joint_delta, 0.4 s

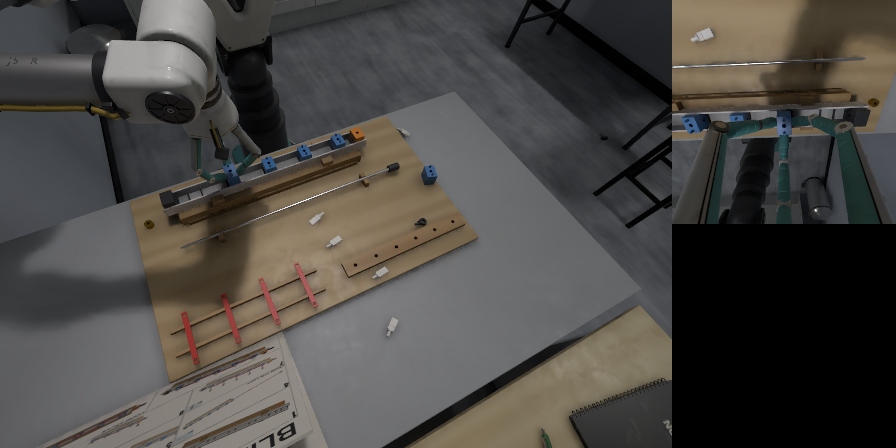R joints 107 52 -98 123 -78 89 12, 367 -145 88, -15 0 -99, -52 -85 8, 20, tips 0 -17 199, 15 8 199, -12 7 199. Torso joints 247. Base. Camera 819 -149 607, -43 23 -87, 43 90 3

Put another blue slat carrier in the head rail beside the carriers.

R497514504505494489491485t500510498i487491495m511493496
